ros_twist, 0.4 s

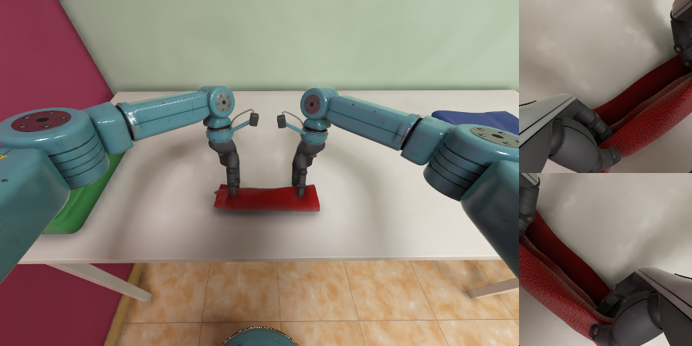R 478 -105 850, -86 9 -51, 51 0 -86, 10, tips 16 36 123, 21 59 124, 5 62 124. L 479 67 854, -86 -9 -50, -51 0 86, 4, tips 16 -39 124, 21 -57 124, 4 -59 124. Base. Head 0 50. Camera 171 0 1293, 64 0 -77, 0 -100 0

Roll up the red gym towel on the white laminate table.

right_twist: {linear: {x: 0.021, y: 0.002, z: -0.016}, angular: {x: -0.02, y: -0.20, z: 0.00}}
right_gripper: {position: 0.000}
right_thumb: {thumb_x: 0.000, thumb_y: 0.000, thumb_z: 0.000}
right_index: {index_x: 0.000, index_y: 0.000, index_z: 0.000}
right_middle: {middle_x: 0.000, middle_y: 0.000, middle_z: 0.000}
left_twist: {linear: {x: 0.020, y: -0.001, z: -0.016}, angular: {x: -0.01, y: -0.20, z: 0.00}}
left_gripper: {position: 0.000}
left_thumb: {thumb_x: 0.000, thumb_y: 0.000, thumb_z: 0.000}
left_index: {index_x: 0.000, index_y: 0.000, index_z: 0.000}
left_middle: {middle_x: 0.000, middle_y: 0.000, middle_z: 0.000}
cmd_vel: {linear: {x: 0.000, y: 0.000}, angular: {z: 0.000}}
head: {pan: 0.00, tilt: 0.00}
